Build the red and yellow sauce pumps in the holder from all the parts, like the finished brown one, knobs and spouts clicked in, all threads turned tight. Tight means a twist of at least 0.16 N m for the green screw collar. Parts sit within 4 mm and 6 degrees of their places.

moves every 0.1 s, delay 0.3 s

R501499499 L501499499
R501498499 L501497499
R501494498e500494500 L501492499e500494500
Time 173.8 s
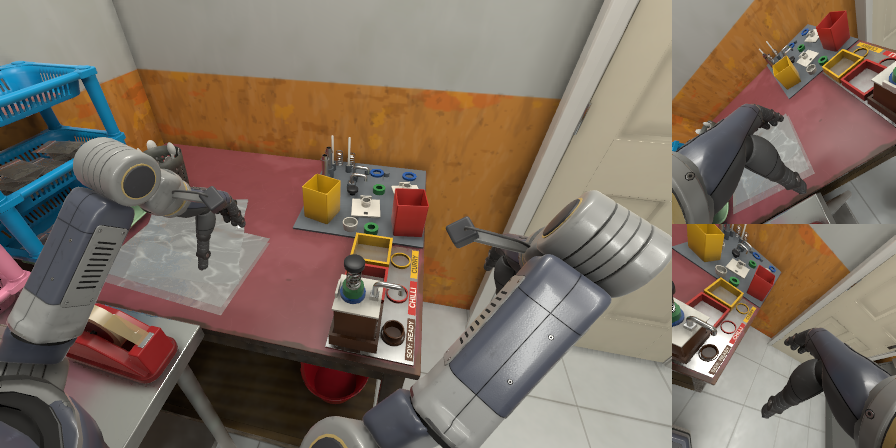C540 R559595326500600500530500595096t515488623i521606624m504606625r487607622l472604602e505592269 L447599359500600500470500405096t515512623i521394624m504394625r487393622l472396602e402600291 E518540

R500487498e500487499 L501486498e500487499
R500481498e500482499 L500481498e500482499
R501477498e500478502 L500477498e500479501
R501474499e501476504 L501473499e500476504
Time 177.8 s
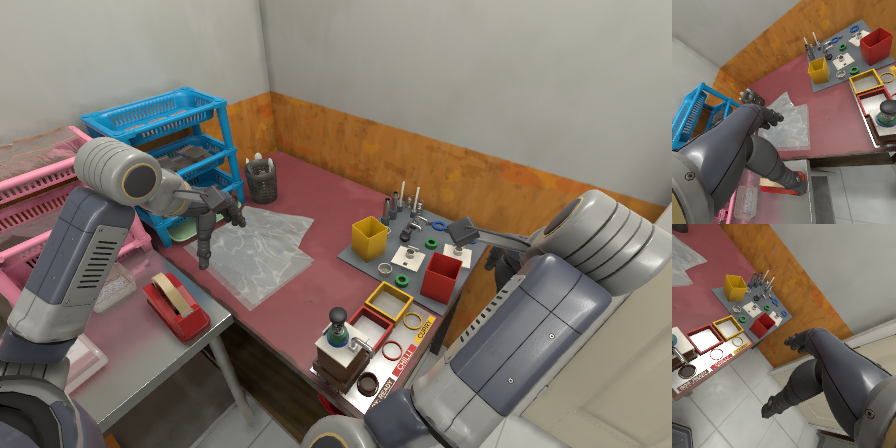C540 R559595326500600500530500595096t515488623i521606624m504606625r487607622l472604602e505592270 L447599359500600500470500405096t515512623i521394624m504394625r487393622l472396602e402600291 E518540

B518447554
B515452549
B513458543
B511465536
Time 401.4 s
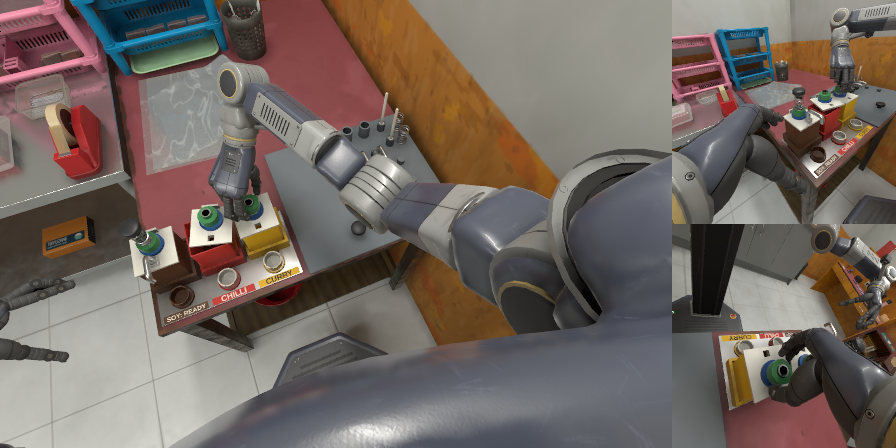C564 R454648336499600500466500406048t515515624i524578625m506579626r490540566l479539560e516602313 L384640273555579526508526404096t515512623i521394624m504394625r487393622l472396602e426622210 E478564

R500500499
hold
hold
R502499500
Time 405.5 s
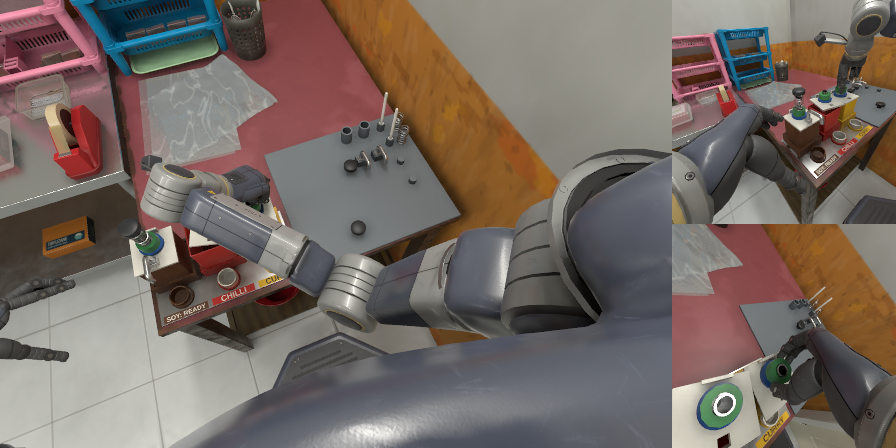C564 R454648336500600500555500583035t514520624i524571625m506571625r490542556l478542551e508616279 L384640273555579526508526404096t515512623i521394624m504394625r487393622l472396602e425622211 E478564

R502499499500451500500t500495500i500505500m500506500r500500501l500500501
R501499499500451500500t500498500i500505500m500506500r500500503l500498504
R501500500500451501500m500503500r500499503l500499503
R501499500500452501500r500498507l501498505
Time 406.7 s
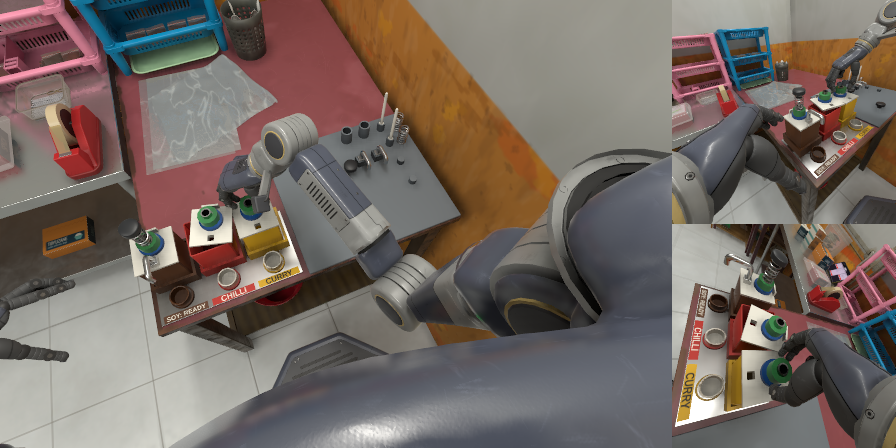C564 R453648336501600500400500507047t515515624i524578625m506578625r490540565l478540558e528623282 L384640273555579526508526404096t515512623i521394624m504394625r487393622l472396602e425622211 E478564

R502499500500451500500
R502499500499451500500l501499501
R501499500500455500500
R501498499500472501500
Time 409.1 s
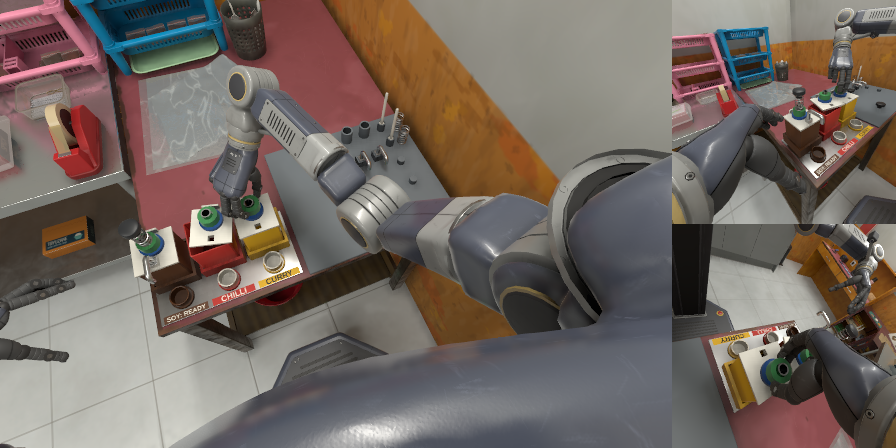C564 R453648336500600500442500419035t515521624i524571625m507571625r490540562l479539556e515606307 L384640273555579526508526404096t515512623i521394624m504394625r487393622l472396602e426622210 E478564

R501500499500554500500t502512498m500495499r500501497l500501498
R501500499500553500500
R501500499500551500500
R500500499500551499500r499501498l500501498e503506474
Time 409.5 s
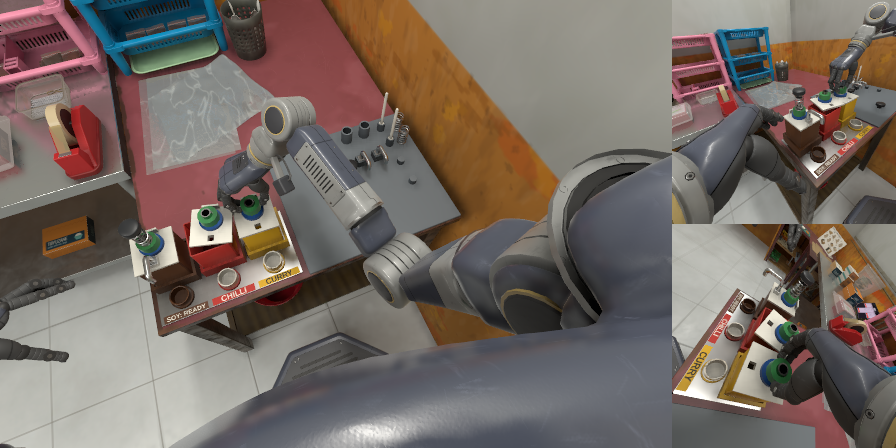C564 R454649336500600500401500489035t515520624i524571625m506571625r490540559l479540554e526620290 L384640273555579526508526404096t515512623i521394624m504394625r487393622l472396602e425622210 E478564

R500500499500551499500e491502476
R500500499500551499500e485499482
R500500499500552499500t503511498r500502499
R500500499500553499500
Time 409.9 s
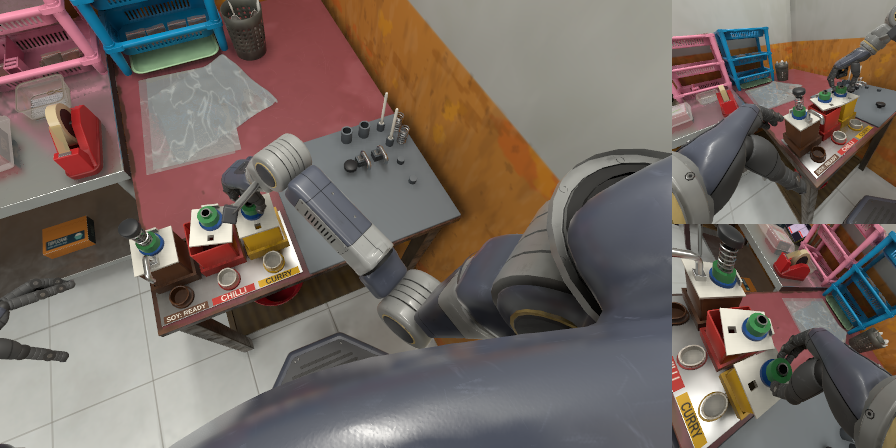C564 R454648336500600499423500564035t515521624i524571625m506571625r490541557l479541552e531625276 L384640273555579526508526404096t515512623i521394624m504394625r487393622l472396602e425622210 E478564

R500500499500553499500
R500500499500554498500
R500500499500554498500
R500500499500538499500
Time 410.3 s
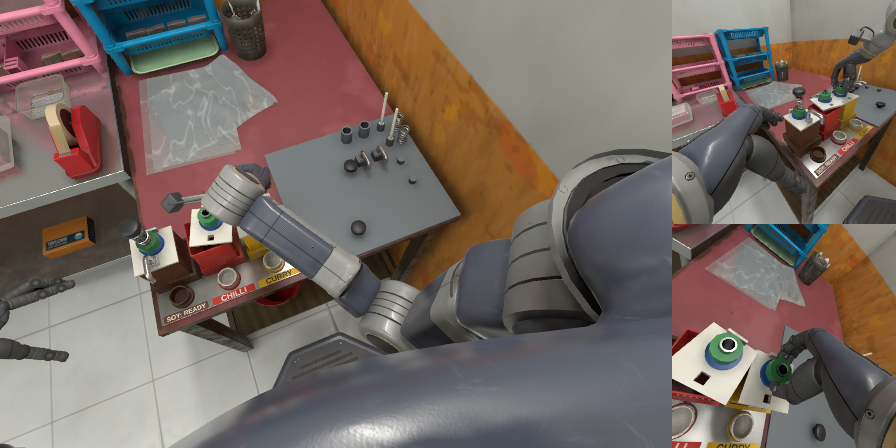C564 R454648336499600499492500600035t515521624i524571625m506571625r490543556l478541551e523623271 L384640274555579526508526404096t515512623i521394624m504394625r487393622l472396602e425622211 E478564

R500499498500515499500
hold
Rt502511498l500501500
Rt502508499i499497500m500496499
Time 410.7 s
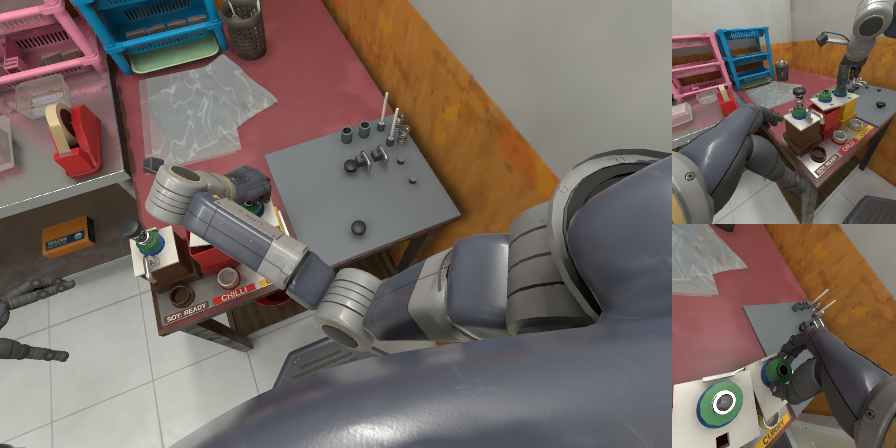C564 R454649336499600501554500584035t515520624i524571625m506571625r490543556l478541551e507616274 L384640274555579526508526404096t515512623i521394624m504394625r487393622l472396602e426622211 E478564

Rt501508499
R501500499499501500500t501505499m500498499
R501500499499503500500t500501500i500499500m500499500
R501500499500497500500t500499500i501500500m500501500
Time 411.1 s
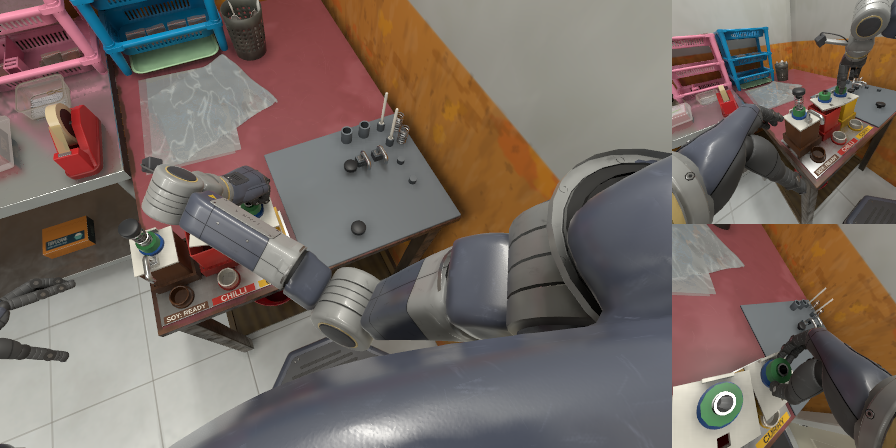C564 R454648336500600501554500584036t516521624i523572625m506571625r490543556l478542551e506615274 L384640273555579526508526404096t515512623i521394624m504394625r487393622l472396602e426622210 E478564

R501500500500477500500t500497500i500502500m500502500
R501500499500459500500t500496500i500503500m500503500
R502499499500452501500t500495500i500505500m500505500r500499501l500499501
R502499500500451501500t500497500r500498504l501497503
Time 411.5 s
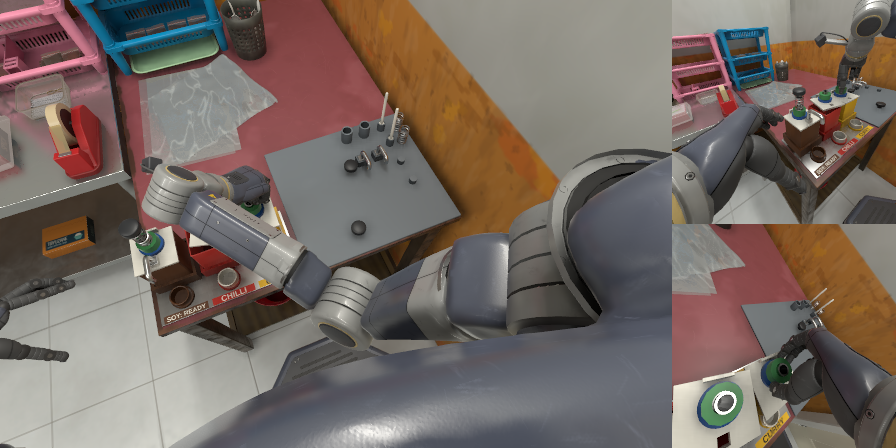C564 R454649336500600500549500587038t516519624i524572626m506573625r490543556l478542551e506615274 L384640273555579526508526404096t515512623i521394624m504394625r487393622l472396602e426622210 E478564

R501499500500451501500m500503500r500499503l500499503
R501499499500451501500r500498506l501498505
R501499500500451501500r500500504
R501499500500451501500r500499503l500500502e505501504
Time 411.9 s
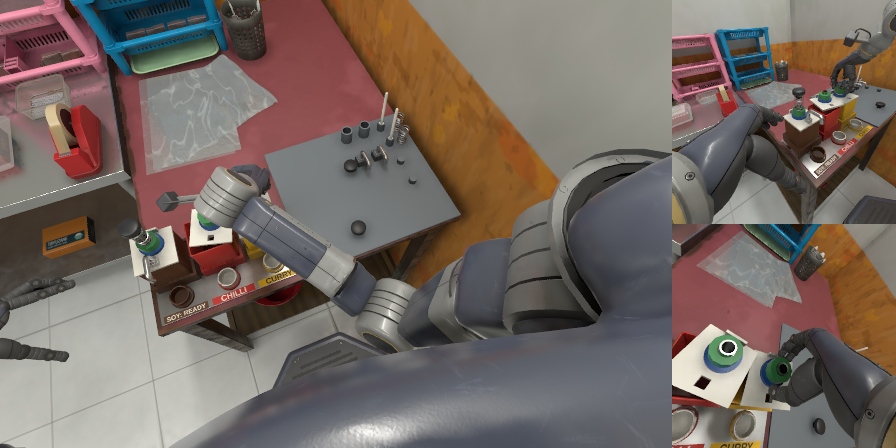C564 R453649336500600499469501595047t515515624i524577626m506578626r490542559l478540553e525624272 L384640273555579526508526404096t515512623i521394624m504394625r487393622l472396602e425622211 E478564

R502499500500452501500r500500502l500500502
R501499500500451501500r500500502
R501499501500451501500r500500502
R501499500500451501500r500500502l500500502
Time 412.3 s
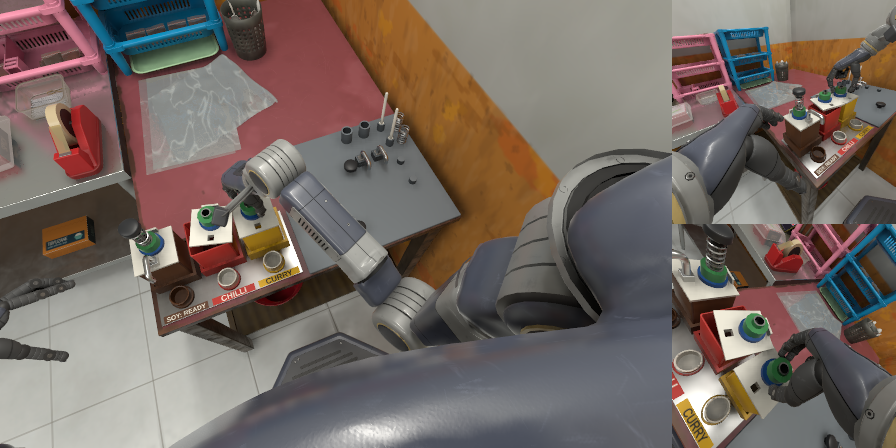C564 R454649336501600500412501548048t515515624i524578626m506578626r490541563l478540556e528624274 L384640273555579526508526404096t515512623i521394624m504394625r487393622l472396602e425622211 E478564

R501499500499451501500
R501499500499451501500
R502499500500451501500r500499501l501500501
R502499500500451501500
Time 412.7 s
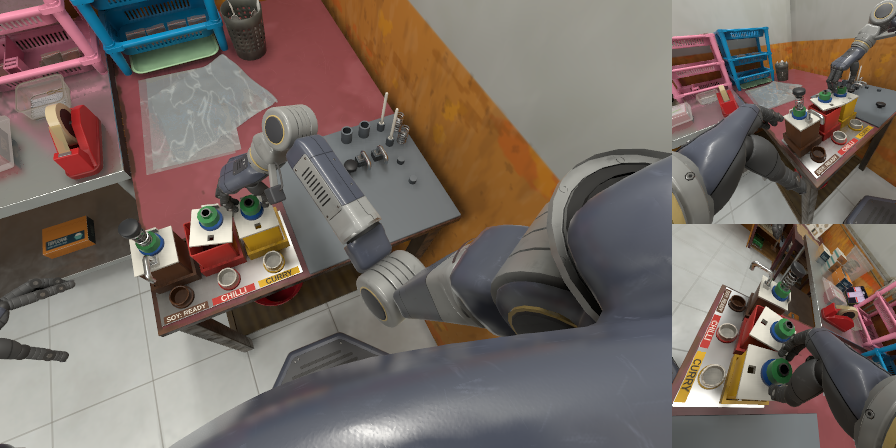C564 R453649336500600500401501484048t515515624i524578626m506578626r490541565l478539559e523621283 L384640273555579526508526404096t515512623i521394624m504394625r487393622l472396602e425622210 E478564

R501499500500451500500
R501499499500458500500
R502499500500477501500
hold
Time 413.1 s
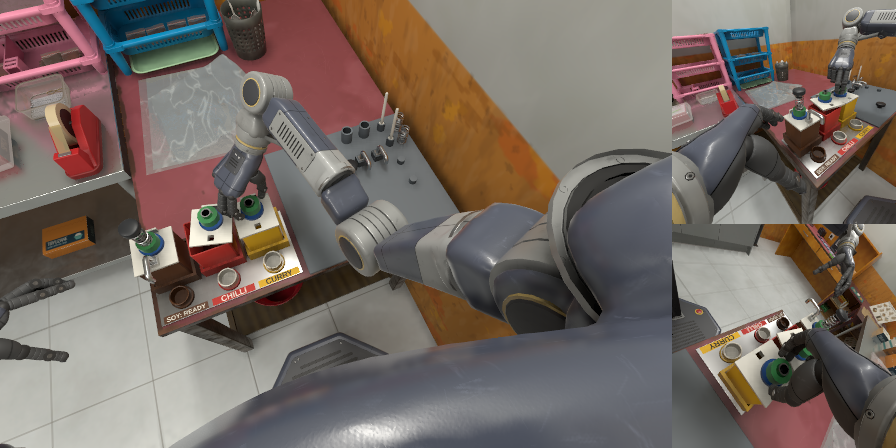C564 R453649336500600500440500420048t515515624i524578626m506578626r490540566l479539560e514611299 L384640273555579526508526404096t515512623i521394624m504394625r487393622l472396602e426622210 E478564

R502499499
hold
hold
R501500499501478500500t500502500i500498500m500498500
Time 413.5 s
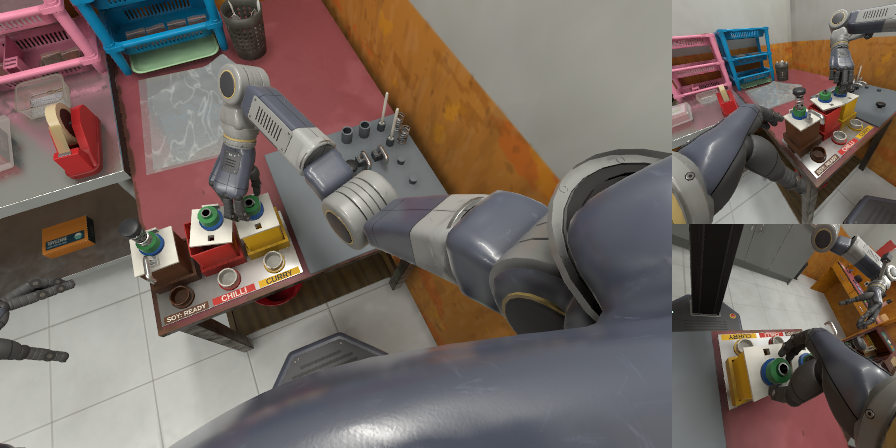C564 R454648336499600500466499406048t515515624i524578626m506578626r490540566l479539560e510603307 L384640273555579526508526404096t515512623i521394624m504394625r487393622l472396602e426622210 E478564

R501500499501460500500t500505500i500495500m500495500
R501498500500473500500i500495500m500495500
R501499499500491500500t500505500i500494500m500495500
R502499499t500504500i500494500m500495500
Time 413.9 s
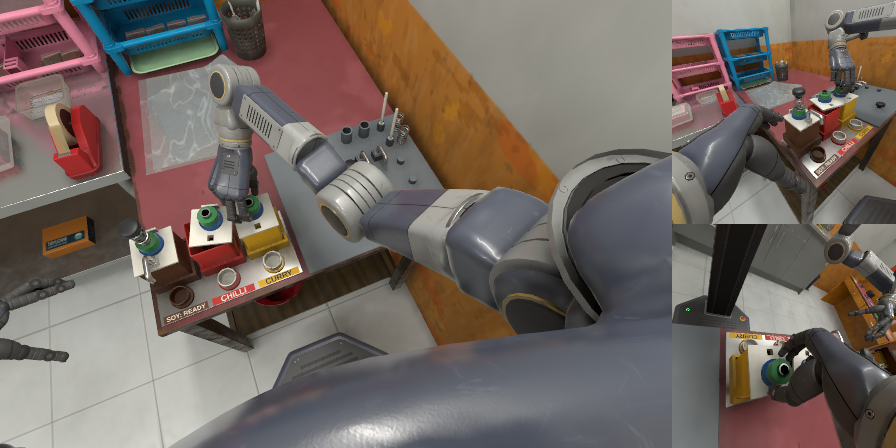C564 R453649336499600500488500401046t515516624i524577626m506577626r490540566l479539560e507600309 L384640273555579526508526404096t515512623i521394624m504394625r487393622l472396602e425622210 E478564

Rt499499500i500497500m500495500
Ri500500499m500494500
R501499500500504500500t500505499i499497499m500499499l500500499
R501500500500523500500t501511498i499495499m500498498r500500498l500500498
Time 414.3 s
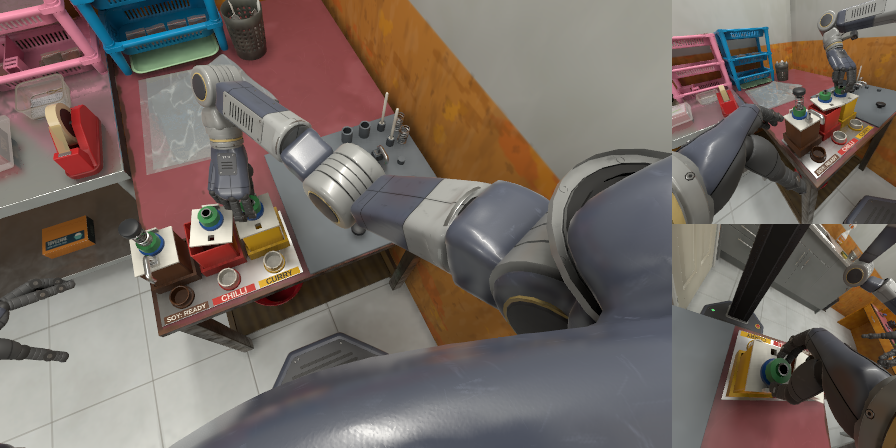C564 R454648336500600500504500400037t515519625i524571626m506571626r490540566l479539560e504594311 L384640273555579526508526404096t515512623i521394624m504394625r487393622l472396602e426622210 E478564

R501500499500544500500t501510499i499496500m500499499r500500497l500500497e520536479
R502499499500553500500i500495499m500497499r500500497
R502499499500554500500t501509499m500496499r500500497l501500497
R501500499500554500500t502510499i499494499r500500497
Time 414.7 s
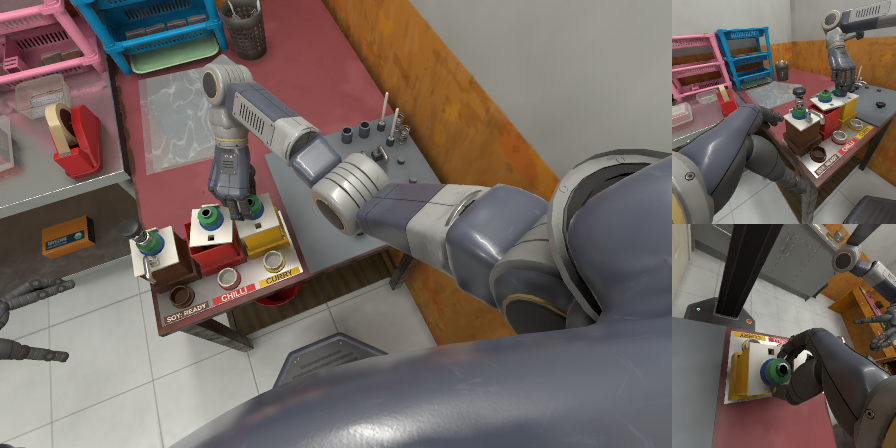C564 R454649336500600500480500402036t515520624i524571625m506571625r490540565l479539559e506598310 L384640273555579526508526404096t515512623i521394624m504394625r487393622l472396602e426622210 E478564

R501500499499554500500t502512498i499493499m500495499r500500497l501501498
R501500499499554500500r500500497l500500498
R501500499500553500500t503512498r500500497l500500498
R501500498500552500500l500500498
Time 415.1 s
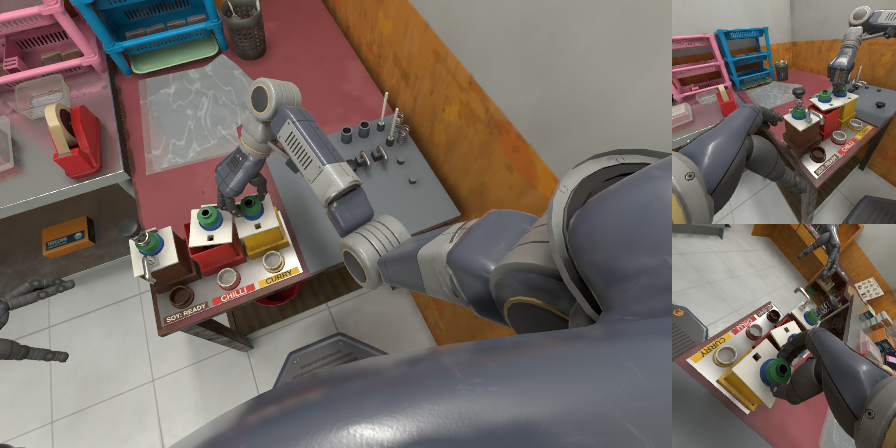C564 R454649336500600500409500459035t514520625i524570625m506570625r490540561l479539555e518617290 L384640273555579526508526404096t515512623i521394624m504394625r487393622l472396602e425622210 E478564

R501500498500552499500
R500500499500552499500m500495498r500501498l500501498e505505471
R499500499500553500500e492500471
R499500498500554500500e483497475
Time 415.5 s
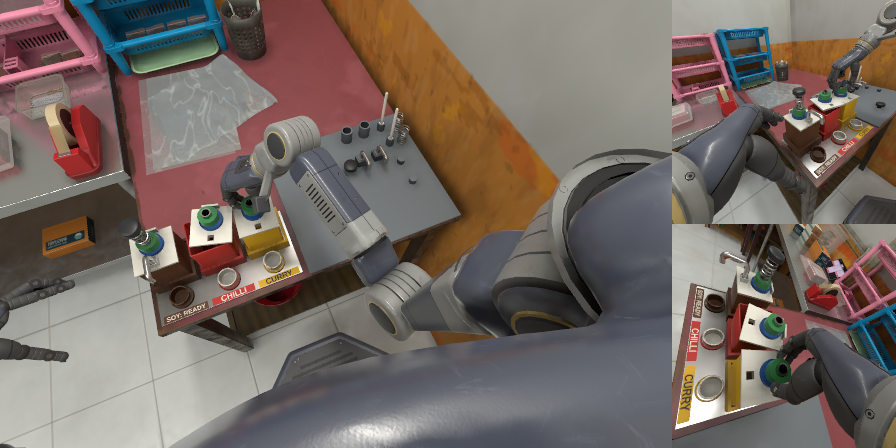C564 R454649336500600499404500529035t514520624i524570626m506570626r491539558l479540553e526623278 L384640273555579526508526404096t515512623i521394624m504394625r487393622l472396602e425622210 E478564

R499500498500554499500r499502499l500501499
R499501498500554498500
R499501499500554498500
R499500498500554499500e453478498
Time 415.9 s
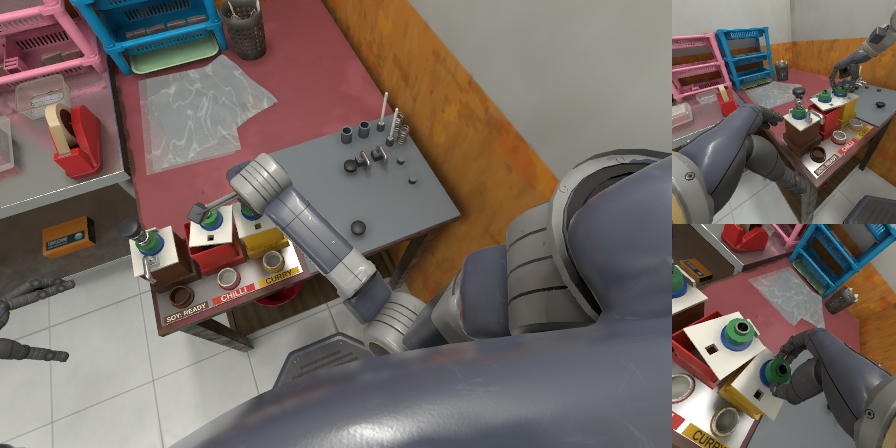C564 R454649336499600499456500590035t515520625i524570626m506570625r491540557l479541551e524624267 L384640273555579526508526404096t515512623i521394624m504394625r487393622l472396602e425622211 E478564

R499500498500552499500
R499500498500533498500
R499499499500511499500t504512498r500501500
hold
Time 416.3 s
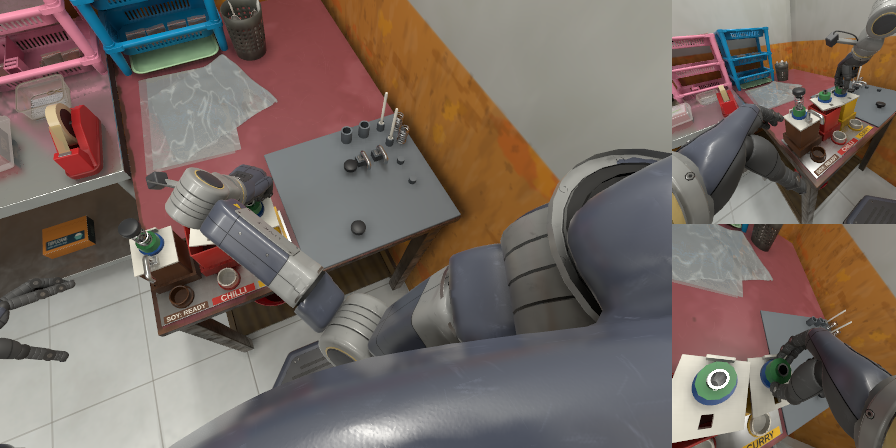C564 R454649336498600500537501593035t515520624i524570626m506570625r490542556l478541551e509618265 L384640274555579526508526404096t515512623i521394624m504394625r487393622l472396602e425622211 E478564

hold
R500500498499502499500t503510498i499495498m500497499
R500500499500500499500t501504500i500498500m500499500
R500500499500482500500t499499500i500501500m500501500
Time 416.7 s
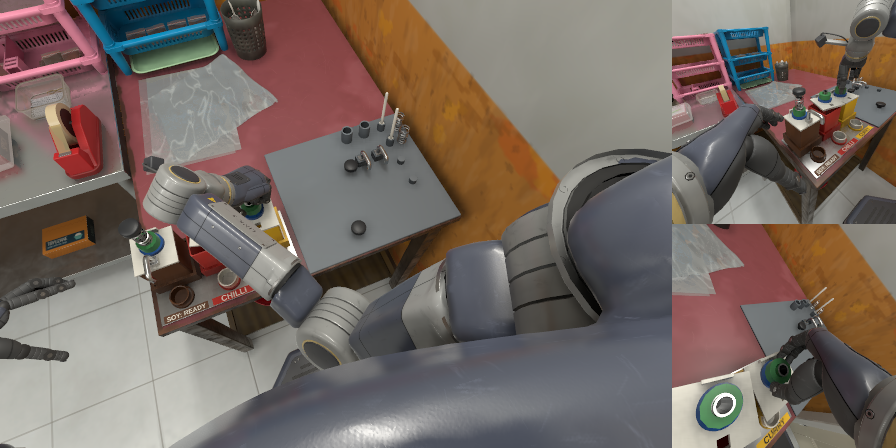C564 R454649336499600500554500584035t515520625i524570626m506570625r490543556l478541551e501613266 L384640274555579526508526404096t515512623i521394624m504394625r487393622l472396602e426622211 E478564

R500500499500461501500t499497500i500502500m500502500
R501500499500452501500t499496500i500502500m500503500
R501499499500451500500t499495500i500503500m500504500
R501499499500451500500t500497500i500506500m500506500r500500503l501498502
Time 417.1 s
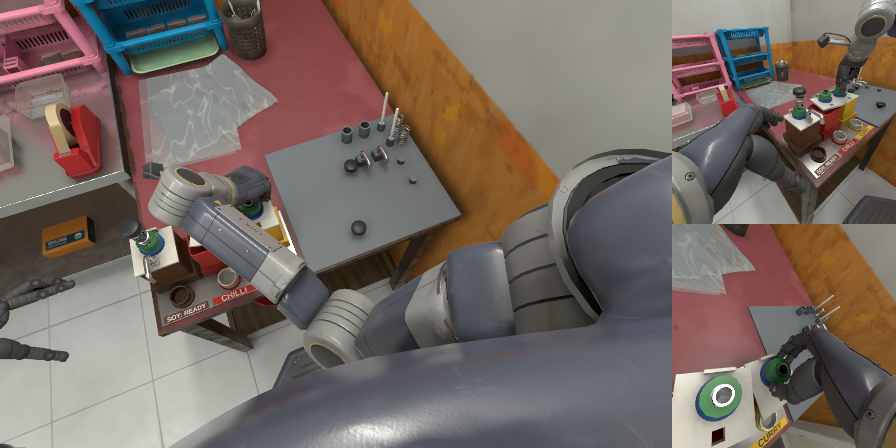C564 R454649336500600500538500593037t516519625i524572626m506571625r490543556l478541551e504614265 L384640273555579526508526404096t515512623i521394624m504394625r487393622l472396602e426622211 E478564

R501499499500451501500r500499504l500498505
R501499499500451501500i499503500m500503500r500497505l500499504
R502499500500451501500r500498506l500499503
R502499500500451501500l500501503e495498511
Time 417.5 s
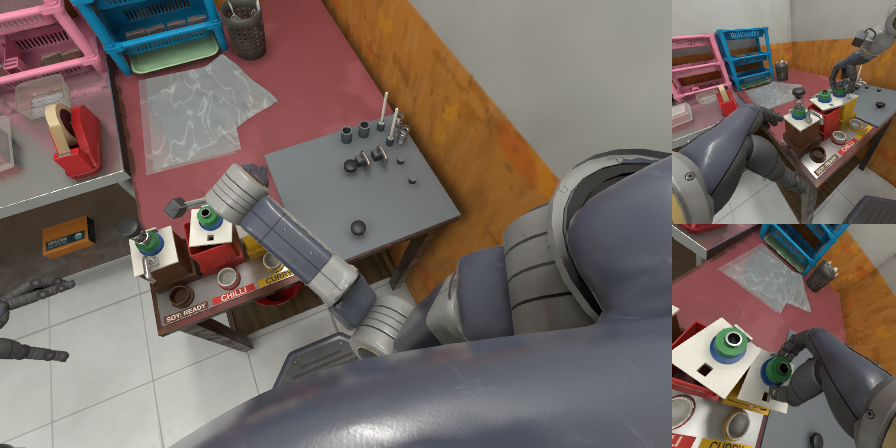C564 R453649336500600499464501593047t515515625i524577626m506577625r490542558l479540552e520623265 L384640273555579526508526404096t515512623i521394624m504394625r487393622l472396602e425622211 E478564

R502500500500451501500i500499500
R501500500500451501500t500501500r500500502l500501503
R501499500500451501500r500500502
R501499500500451501500
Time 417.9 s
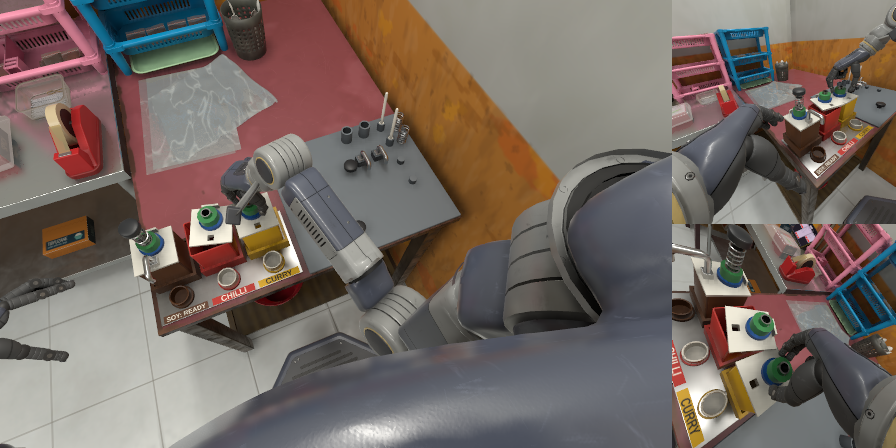C564 R453649336500600500410500543049t515515625i523579626m506579625r490540564l478540557e524624269 L384640273555579526508526404096t515512623i521394624m504394625r487393622l472396602e425622211 E478564

R501499500500451500500l501499501
R502499500500451500500
R502499500500451500500e480473537
R502499500500452500500
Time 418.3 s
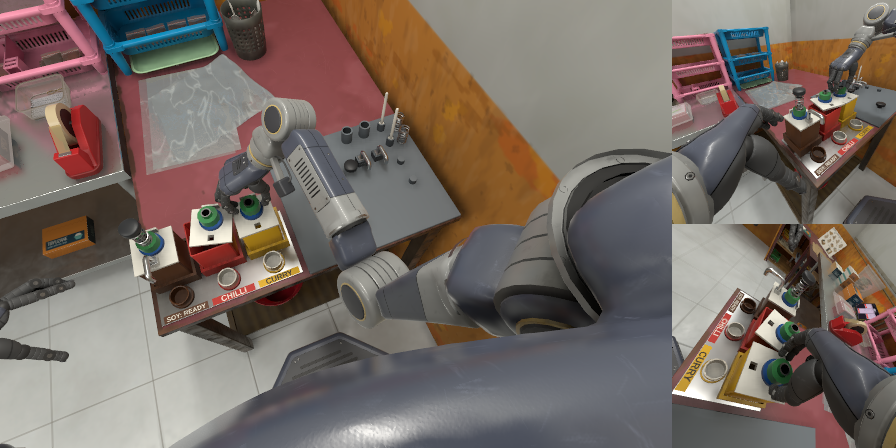C564 R453649336500600500405500469048t515515625i524578626m506579625r490540566l478540559e515619282 L384640273555579526508526404096t515512623i521394624m504394625r487393622l472396602e426622210 E478564

R501499499500455501500
R502499500500472501500
hold
hold
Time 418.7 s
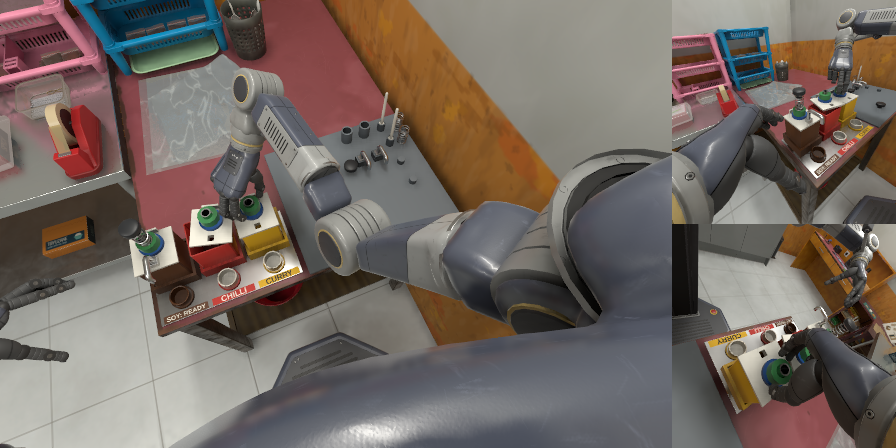C564 R454649336500600500451500413048t515515625i524578626m506579625r490540566l479539559e507607298 L384640273555579526508526404096t515512623i521394624m504394625r487393622l472396602e426622210 E478564

hold
R501500499500479500500t500504500i500495500m500496500
R500500499500461500500t500505500i500494500m500495500
R501499500500473500500t500505500i500494500m500495500
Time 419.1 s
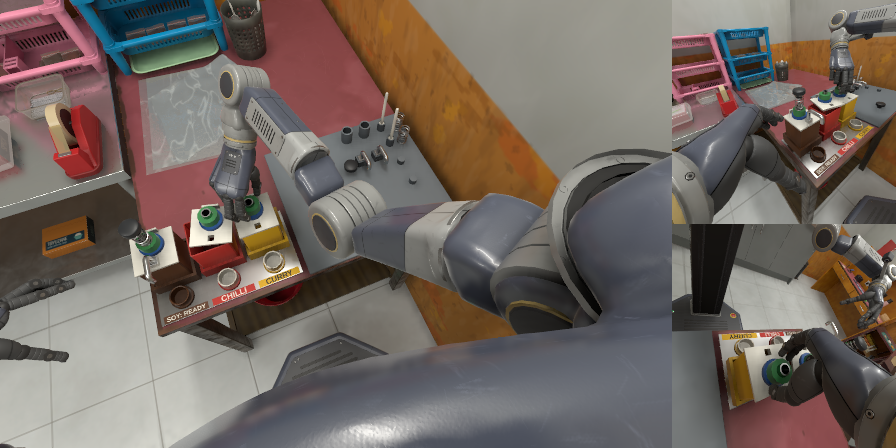C564 R454649336499600500466500406048t515515625i524578626m506579625r490540566l479539559e505603303 L384640273555579526508526404096t515512623i521394624m504394625r487393622l472396602e426622210 E478564

R502499499500491500500t500505500i500494500m500495500
Rt500499500i500494500m500495500
Ri500499500m500495500
Rt500505499i500497499m500499499
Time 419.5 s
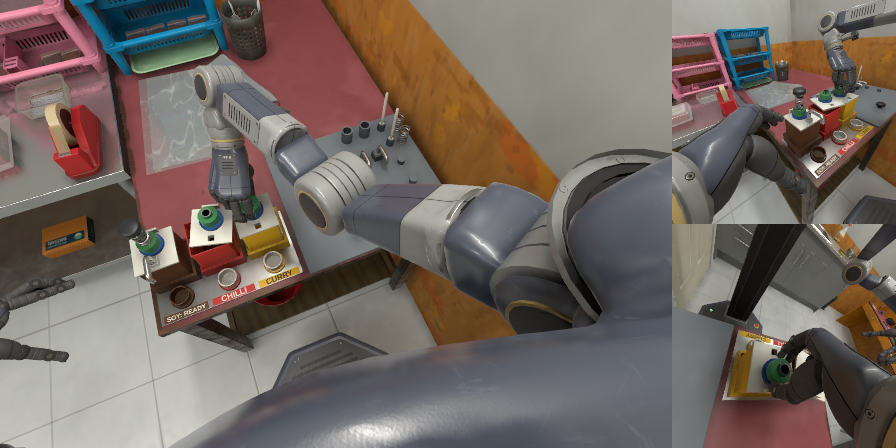C564 R454649336500600500503500400038t515519625i524572626m506574625r490540566l479539559e501594308 L384640273555579526508526404096t515512623i521394624m504394625r487393622l472396602e426622210 E478564

R501499500500504500500t500511498i500497499m500499499r500500498l500500498
R500499500500523500500t500514498i499495499m500498499r500500497
R500499499500543500500t501512498i499495499m500496499l501500497
R502499499500552500500i499493499m500495499r500500497
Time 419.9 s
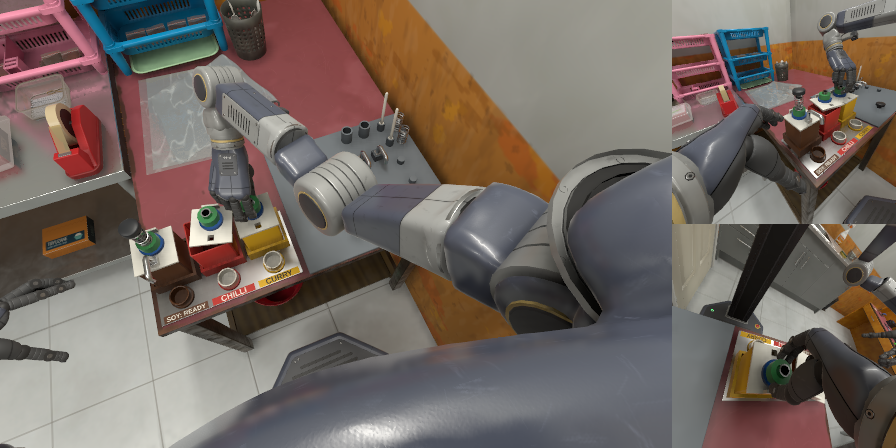C564 R454649336500600500503500400037t515518625i524570626m506571625r490540566l479539559e500594308 L384640273555579526508526404096t515512623i521394624m504394625r487393622l472396602e426622210 E478564

R502500499500554500500t502512498m500494498r500500497l501501498e516535462
R501500499500554500500l500500498
R501499499500554500500i499493498r500500497l500500498
R501499499500554500500l500500498
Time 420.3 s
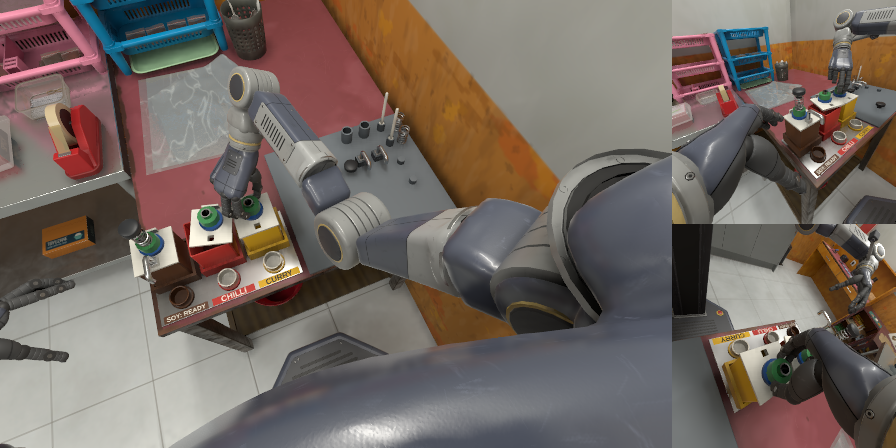C564 R453649336500600500442500419035t515521624i524570626m506572625r490540563l479539556e507606300 L384640273555579526508526404096t515512623i521394624m504394625r487393622l472396602e426622210 E478564

R502500500500554499500
R502500500500553500500r500501497l500501498
R501500499500551500500
R501499500500550500500e509505473
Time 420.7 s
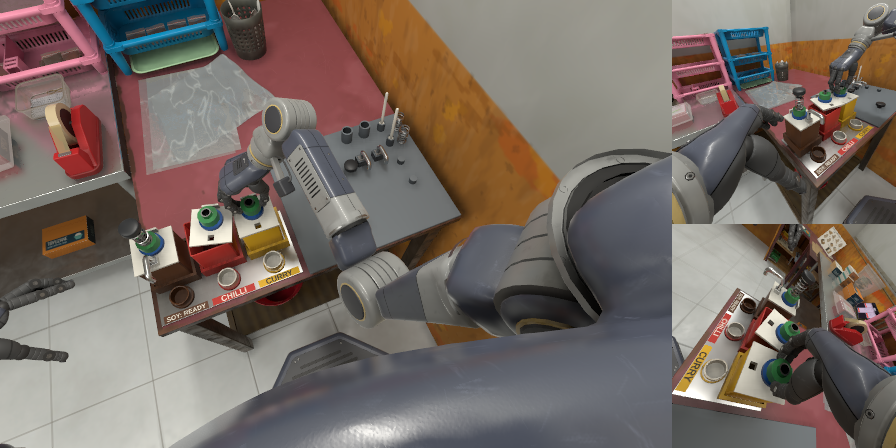C564 R454649336500600500401500489034t514521624i524570625m507571625r490540560l479540554e515619282 L384640273555579526508526404096t515512623i521394624m504394625r487393622l472396602e426622210 E478564

R500499500500550500500t503513498r500501499l500501499e495499471
R500500499500549500500e487495476
R500500499500549500500
R501500499499551499500r499501499
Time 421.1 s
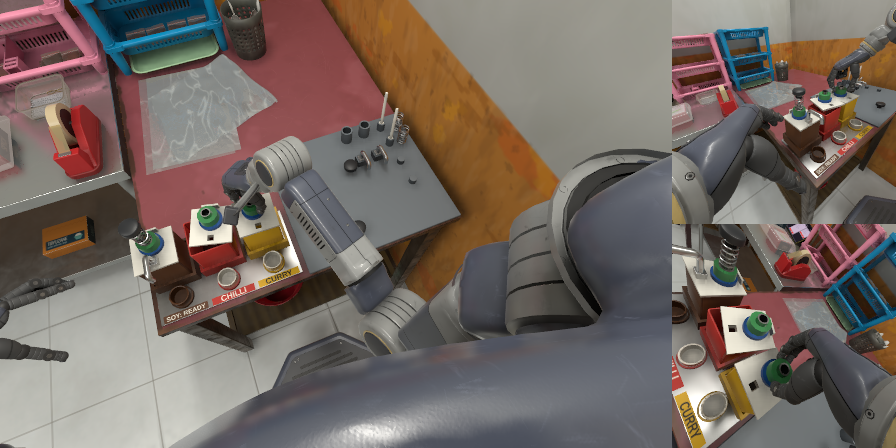C564 R454649336500600500422500563035t515521624i524570625m507571625r490541557l479541552e523624268 L384639273555579526508526404096t515512623i521394624m504394625r487393622l472396602e425622210 E478564

R501500499499553499500
R500500499500554499500
R500500499499554499500
R501500499499542499500
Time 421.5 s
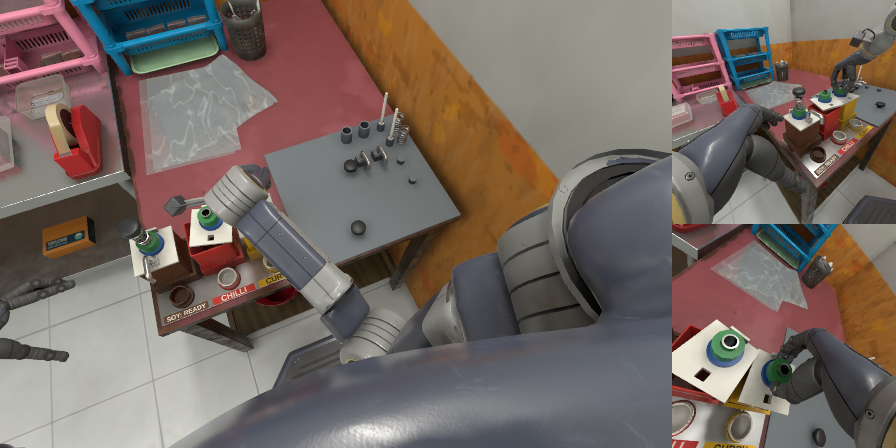C564 R454649336499600499488500599034t515521625i524570625m507571625r490542557l478542552e516621260 L384640274555579526508526404096t515512623i521394624m504394625r487393622l472396602e425622211 E478564

R501499499500520499500
Rt504513498r500501499l500500499
hold
hold
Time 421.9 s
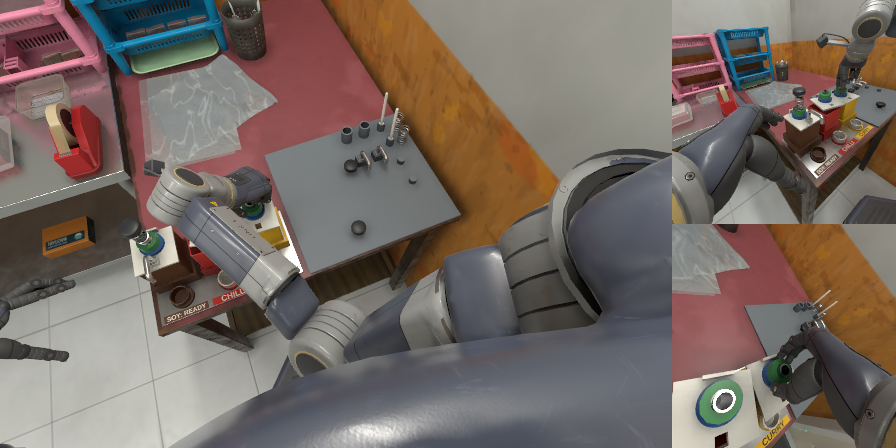C564 R454649336499600501553500585034t514521625i524570625m506571625r490542556l478542551e500611261 L384640274555579526508526404096t515512623i521394624m504394625r487393622l472396602e426622211 E478564

R500499499
Rt502509498i499495499m500496499
R501500499499502500500t501503500i500498500m500499500
R501500499499501500500t500499500i500501500m500501500
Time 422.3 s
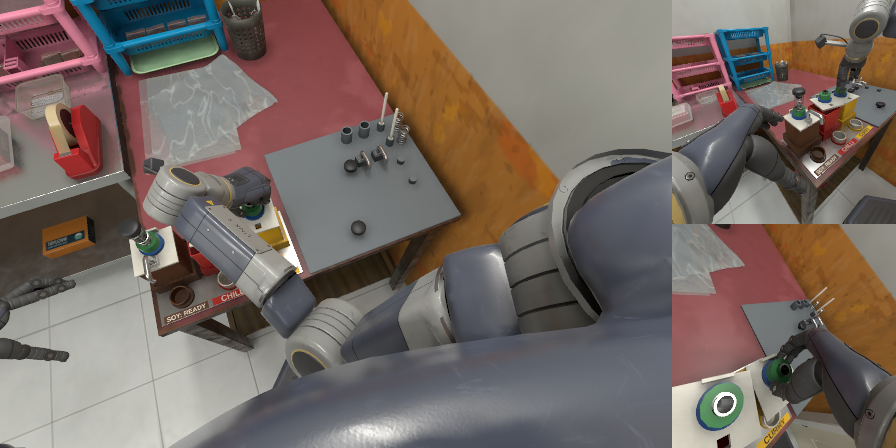C564 R454649336499600500554500584034t516521625i524570625m506571625r490543556l478542551e498611261 L384640273555579526508526404096t515512623i521394624m504394625r487393622l472396602e426622211 E478564

R501500499500482500500t500498500i500502500m500502500e512509493
R501500499500462500500t500497500i500503500m500503500
R502500499500454501500t500496500i500504500m500504500
R501500499500451501500t500496500i500507500m500504500r500499504l501498502
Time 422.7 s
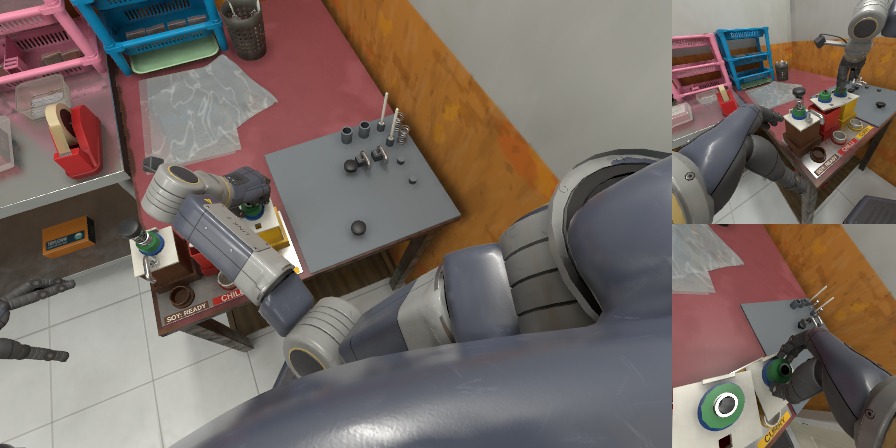C564 R454649336500600500545500589038t516519625i524571625m506573625r490543556l478542551e500612260 L384640273555579526508526404096t515512623i521394624m504394625r487393622l472396602e426622210 E478564

R499501499500451501500t499497500i500508500m500503500l501498505
R499501500500451501500t499499500r500498507l500499504
R500500500500451501500i500502500m500501500r500499504l500501504
R502500499500452501500i500499500l500499504
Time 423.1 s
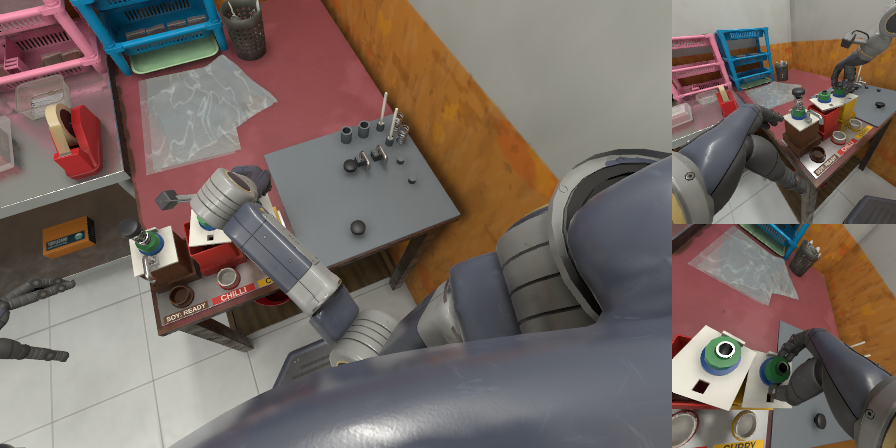C564 R453649336500600499483501599046t516516625i524576625m506577625r490542557l478541552e512619260 L384639274555579526508526404096t515512623i521394624m504394625r487393622l472396602e425622211 E478564

R503500499500452501500i500497500m500502501r500500502l501499504e497499514
R502500499500452501500m500502501r500500502
R501500500500452501500r500500502
R501501500500451501500r500500502
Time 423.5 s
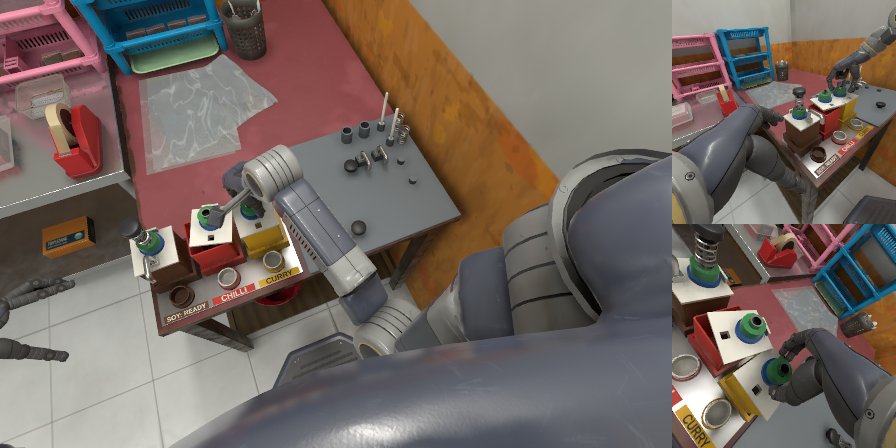C564 R454650336501600500421501561048t515515625i524580625m506577625r490541562l478540557e522623264 L384640273555579526508526404096t515512623i521394624m504394625r487393622l472396602e425622211 E478564

R501500500500451501500
R501499500500452500500m500499500e476480537
R502499500500452500500
R501499499500452501500
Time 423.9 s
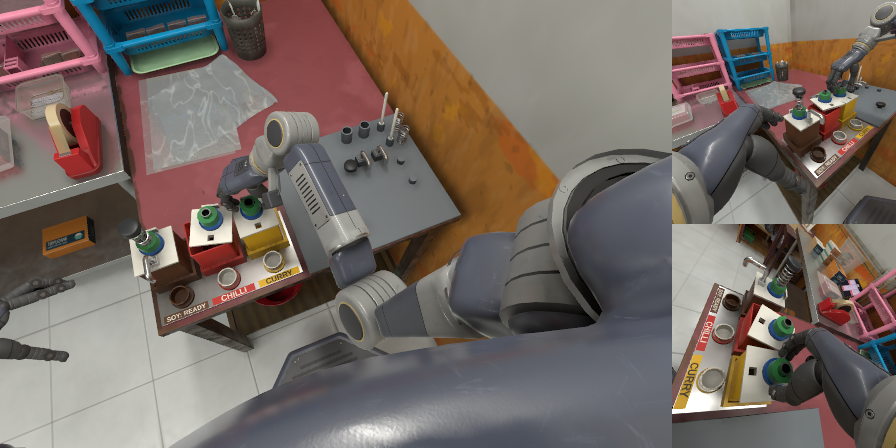C564 R453650336500600500400500491048t515515625i524578625m506579626r490541565l479539559e514620275 L384640273555579526508526404096t515512623i521394624m504394625r487393622l472396602e426622211 E478564

R502499500500452501500
R502499500500456500500
R502499500500473500500
hold
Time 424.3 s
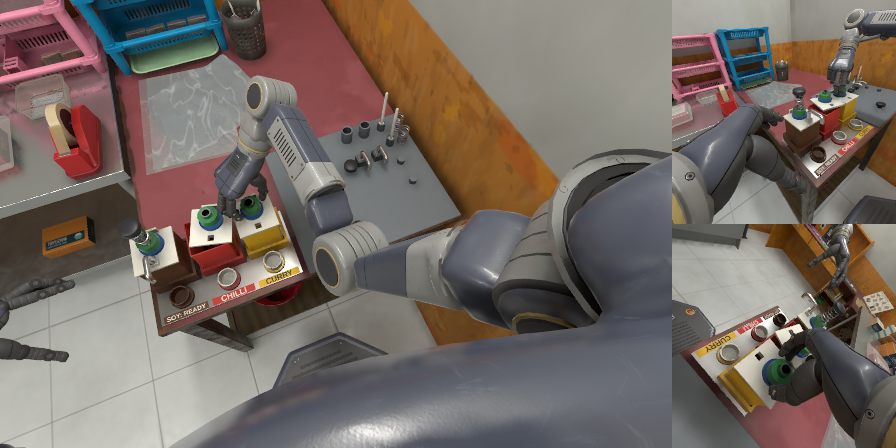C564 R453650336500600500433500426048t515515625i524578625m506578626r490541565l479539559e506610291 L384640273555579526508526404096t515512623i521394624m504394625r487393622l472396602e426622210 E478564

hold
hold
hold
R501500500500498500500t500505500i500496500m500495500
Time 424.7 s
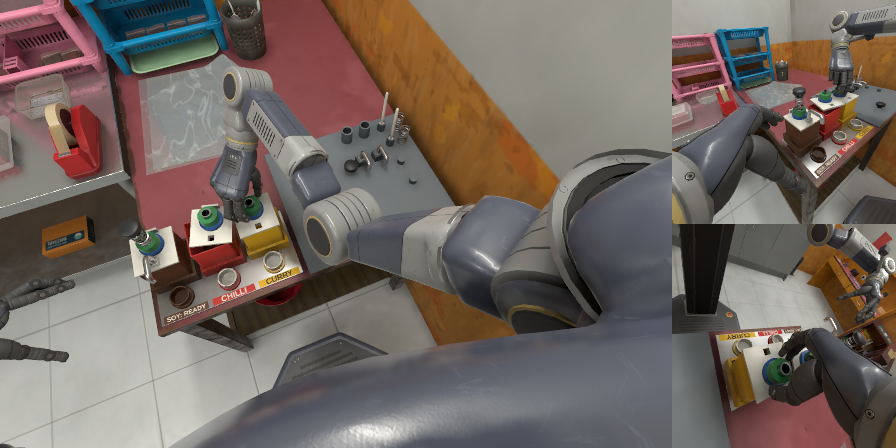C564 R454650336500600500461500408048t515515625i524578625m506578626r490541565l479539559e503603300 L384640273555579526508526404096t515512623i521394624m504394625r487393622l472396602e426622210 E478564

R501501499500497500500t500506500i500495500m500494500
R501501499500497500500i500495500m500494500
R501501499500497500500t500505500i500495500m500494500
Rt500500499i500495500m500494499
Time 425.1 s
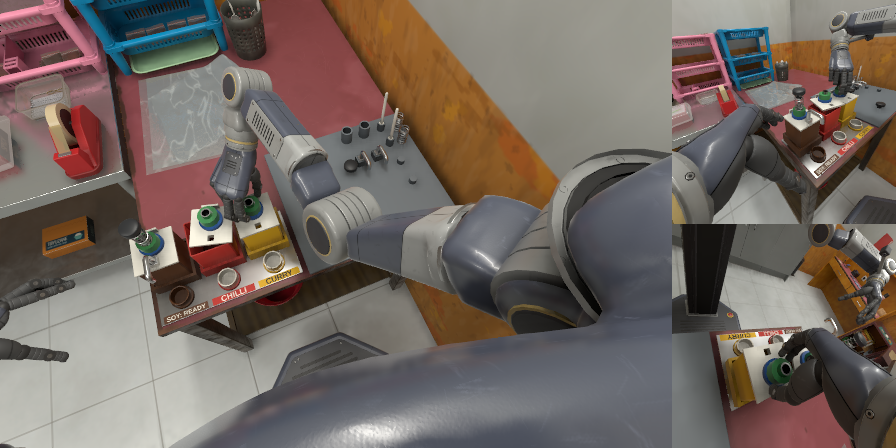C564 R454650336500600500463500407044t515517625i524576625m506576626r490541565l479539559e503603301 L384640273555579526508526404096t515512623i521394624m504394625r487393622l472396602e426622210 E478564

Ri500495500m500499499
Rt500507499i500498500m500496499
Rt501521496i499494498m500492497r500500498l500500498
Rt502531492i499489497m499486496r500500497
R501499499500503501500t501524494i499490497m499488496l501500497
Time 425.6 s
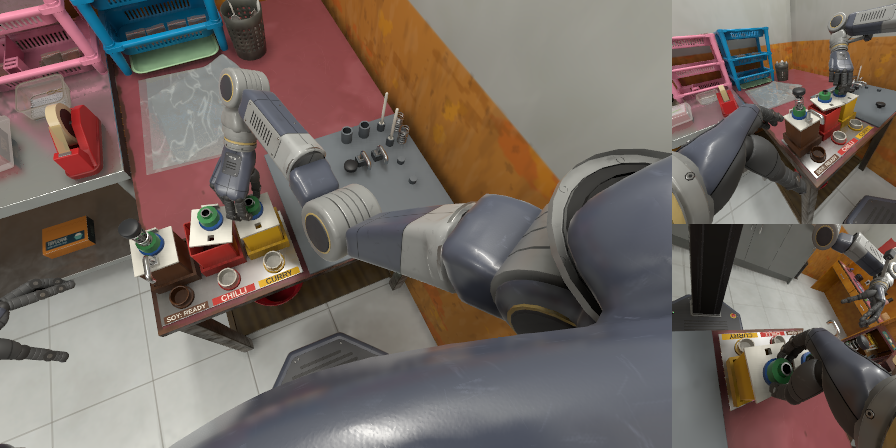C564 R454650336500600499466500406037t515518624i524570626m506571626r490541565l479539559e502602302 L384640273555579526508526404096t515512623i521394624m504394625r487393622l472396602e426622210 E478564

R501499499501518500500r500500497
R501499499501534500500r500500497l501501498
R501499499500541500500l501501498e509523469
R501500499499543500500t502523494r500500497l500500498
